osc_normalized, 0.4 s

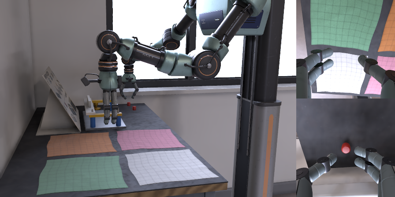R 349 -695 59, 0 1 -100, 100 -1 0, 32, tips 0 -25 144, 12 24 146, -12 24 146. L 565 236 177, 1 0 -100, 5 -100 0, 45, tips 0 32 145, 12 -31 147, -12 -30 146. Base. Camera 656 1197 426, -22 -96 -19, -98 22 1

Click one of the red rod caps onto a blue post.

[-0.013, 0.001, -0.177, 0.000, 0.000, 0.000, 0.49, 0.000, -0.054, 0.023, 0.000, 0.043, 0.013, 0.000, 0.043, 0.013, 0.000, 0.000, 0.000, 0.000, 0.000, 0.000, 0.29, 0.000, 0.000, 0.000, 0.000, 0.000, 0.000, 0.000, 0.000, 0.000, 0.000, 0.000, 0.000]
